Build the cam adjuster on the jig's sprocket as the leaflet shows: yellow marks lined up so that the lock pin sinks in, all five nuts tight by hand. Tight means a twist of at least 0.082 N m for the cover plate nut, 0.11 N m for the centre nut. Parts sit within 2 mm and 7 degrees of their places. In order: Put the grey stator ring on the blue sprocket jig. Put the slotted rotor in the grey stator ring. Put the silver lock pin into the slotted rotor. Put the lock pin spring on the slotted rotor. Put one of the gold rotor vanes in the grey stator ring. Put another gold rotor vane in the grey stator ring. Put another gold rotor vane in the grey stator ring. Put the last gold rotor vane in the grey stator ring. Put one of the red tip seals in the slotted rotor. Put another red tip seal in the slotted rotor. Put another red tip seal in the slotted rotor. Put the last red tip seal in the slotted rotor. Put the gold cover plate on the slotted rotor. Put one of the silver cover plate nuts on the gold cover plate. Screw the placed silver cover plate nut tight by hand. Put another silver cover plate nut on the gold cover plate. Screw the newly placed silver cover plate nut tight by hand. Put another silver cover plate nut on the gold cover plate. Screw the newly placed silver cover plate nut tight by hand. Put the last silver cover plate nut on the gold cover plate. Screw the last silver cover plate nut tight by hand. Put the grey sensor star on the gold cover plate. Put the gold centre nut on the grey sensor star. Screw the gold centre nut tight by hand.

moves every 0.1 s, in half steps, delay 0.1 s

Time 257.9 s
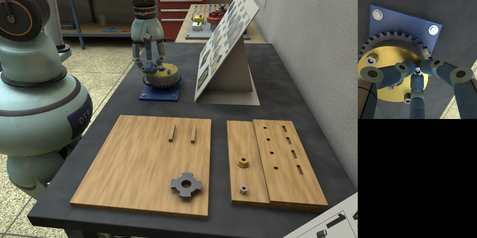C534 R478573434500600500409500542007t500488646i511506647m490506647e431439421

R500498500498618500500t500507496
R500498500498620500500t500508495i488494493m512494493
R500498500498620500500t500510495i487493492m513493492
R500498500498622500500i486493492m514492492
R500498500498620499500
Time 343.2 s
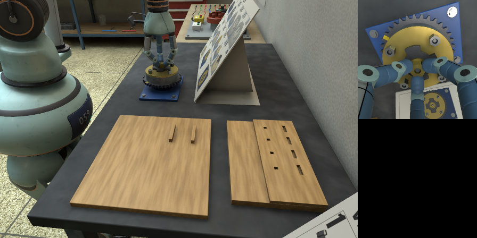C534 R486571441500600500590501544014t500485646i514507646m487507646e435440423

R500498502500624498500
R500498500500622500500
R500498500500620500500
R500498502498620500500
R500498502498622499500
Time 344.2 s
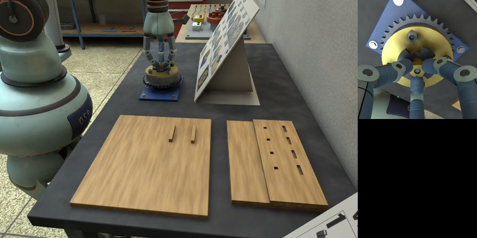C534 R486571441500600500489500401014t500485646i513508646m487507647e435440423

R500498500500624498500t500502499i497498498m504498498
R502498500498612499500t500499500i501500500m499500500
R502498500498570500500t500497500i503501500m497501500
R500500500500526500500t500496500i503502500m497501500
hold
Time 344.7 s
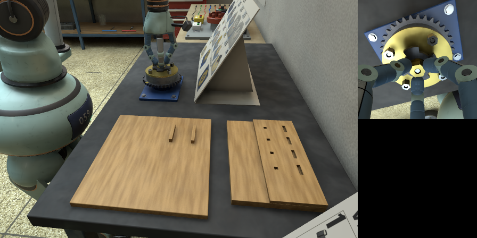C534 R486570441500600500416500445020t500482646i516509646m484509647e435440423

R500500500500500500500
R500500500500492500500m498501500
R500500500500450500500t500499500i501501500
R498502500500406502500
R498502500500386502500
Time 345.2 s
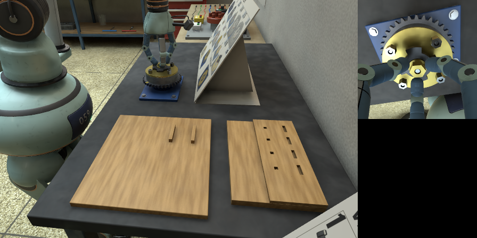C534 R486571441500600500433500426024t500480646i517510646m482510647e435440423

R500500500502382500500t500499500
R500500500502380500500
R500500500502380500500
R500500500500382502500
R500500500500380502500
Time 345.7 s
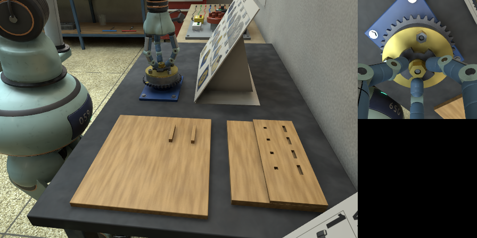C534 R486571441500600500535500406026t500479646i518511646m482510647e435440423

R500500500502380500500
R500500500502382500500
R500500500500382500500
R500500500500382502500
R500500500502380501500
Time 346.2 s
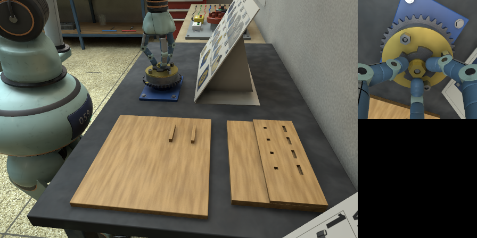C534 R486571441500600500599500490026t500479646i518511646m482510647e435440423

R500500500502378501500
R500500500500378500500
R500500500500382500500
R500500500502382500500
R500500500502380500500
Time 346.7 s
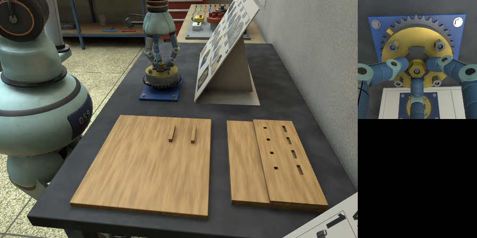C534 R486571441500600500552500585026t500479646i518511646m482510647e435440423

R500500500500382500500
R500500500500390500500
R500500500500432500500
R502500500500474500500t500504500i497498500m505497499
hold
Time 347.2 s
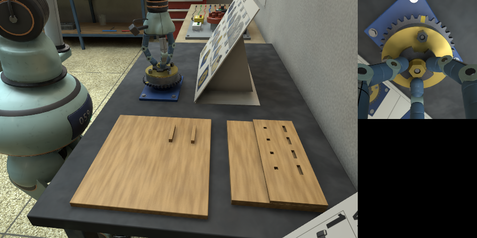C534 R486571441500600500469500595024t500479646i517510646m482510647e435440423

R500502500t500504501i497498501m505497500
Rt500504500i497498500m504498500
Rt500505500i496498500m504498500
Rt500501499i499499499m502500499
Rt500508496i490494495m510494494
Rt500515492i481489488m519489488
R500500500500504500500t500519489i476486484m524486483
R500498500500522500500m523487484
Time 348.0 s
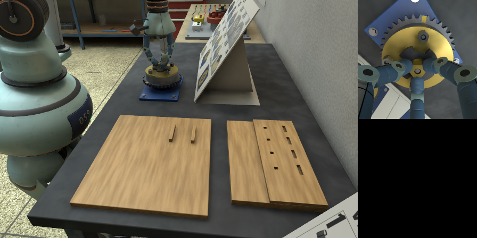C534 R486571441500600500470500595013t500485646i513508646m488507646e435440423

R500498500500548500500t500518490
R500498500500576500500i477488485
R500498500498600500500
R500498500498612500500
R500498500500616500500
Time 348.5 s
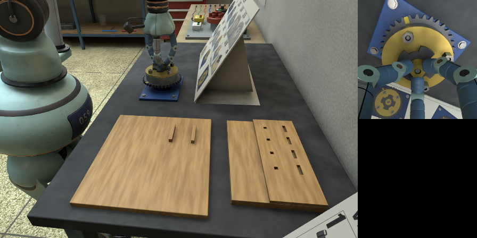C534 R486571441500600500523500597013t500485646i513507646m488507646e435440423

R498498500500616500500
R498498500498616500500
R498498500498618500500
R498498500500618500500
R500498500500616500500
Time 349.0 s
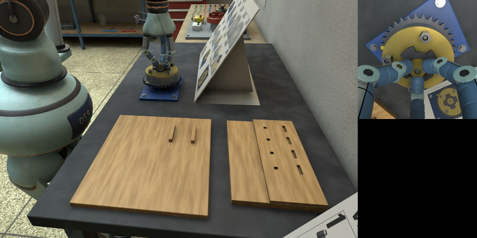C534 R486571440500600499597500525013t500485646i513508646m488507646e435440423

R500498500498616500500
R499498502498612500500
R499498502500604498500
R500498500500594498500m523485484
R500498500500582500500
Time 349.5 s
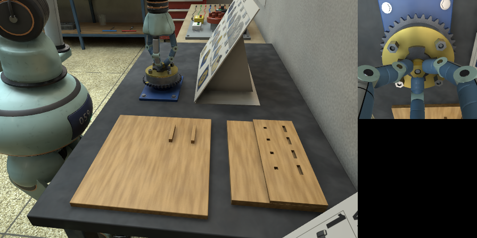C534 R486571441500600500564500423013t500486646i513508646m488507646e435440423

R500498502500568500500
R500498502500560500500
R500498500500554500500
R500498500500546500500
R500498500500542500500
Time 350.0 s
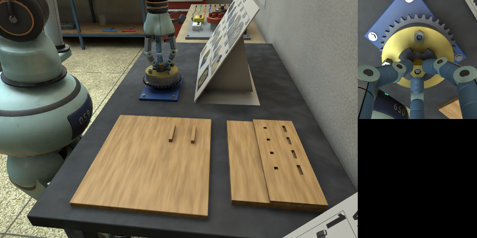C534 R486571441500600500515500401013t500486646i513508646m488507646e435440423

R500498500500538500500
R500500502500534500500
R500500502500530500500
R500498500500528500500
R500498500500526500500t500517491i476489485
